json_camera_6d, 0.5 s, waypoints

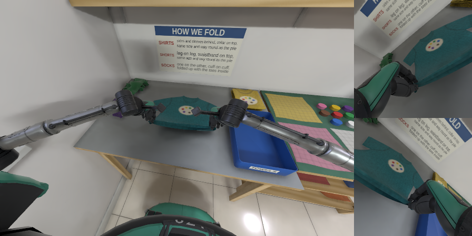R 160 36 541, 1 66 75, 15 -74 65, 0, tips 14 40 125, 21 53 126, 3 51 126, -12 47 122, -27 48 110. L -121 8 572, 2 66 75, -14 74 -65, 0, tips 15 -40 125, 21 -53 126, 5 -50 125, -12 -47 122, -27 -49 110. Base. Head 9 43. Camera 554, -1 -67 -74
{"right": {"position": [0.160, 0.036, 0.541], "rotation": [-0.989, -0.102, 0.106, 0.146, -0.744, 0.652], "gripper": 0.000, "thumb": [0.014, 0.040, 0.125], "index": [0.021, 0.053, 0.126], "middle": [0.003, 0.051, 0.126], "ring": [-0.012, 0.047, 0.122], "little": [-0.027, 0.048, 0.110]}, "left": {"position": [-0.121, 0.008, 0.572], "rotation": [0.990, 0.090, -0.105, -0.137, 0.744, -0.654], "gripper": 0.000, "thumb": [0.015, -0.040, 0.125], "index": [0.021, -0.053, 0.126], "middle": [0.005, -0.050, 0.125], "ring": [-0.012, -0.047, 0.122], "little": [-0.027, -0.049, 0.110]}, "base": [0.000, 0.000, 0.000], "head": [0.151, 0.751]}

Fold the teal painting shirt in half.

{"right": {"position": [0.140, -0.027, 0.502], "rotation": [-0.990, -0.090, 0.106, 0.137, -0.742, 0.656], "gripper": 0.000, "thumb": [0.019, 0.076, 0.107], "index": [0.019, 0.032, 0.116], "middle": [0.005, 0.041, 0.120], "ring": [-0.012, 0.047, 0.122], "little": [-0.027, 0.048, 0.109]}, "left": {"position": [-0.143, -0.055, 0.533], "rotation": [0.989, 0.094, -0.113, -0.146, 0.739, -0.658], "gripper": 0.000, "thumb": [0.019, -0.073, 0.107], "index": [0.019, -0.034, 0.117], "middle": [0.005, -0.041, 0.121], "ring": [-0.012, -0.046, 0.122], "little": [-0.027, -0.049, 0.110]}, "base": [0.000, 0.000, 0.000], "head": [0.149, 0.750]}
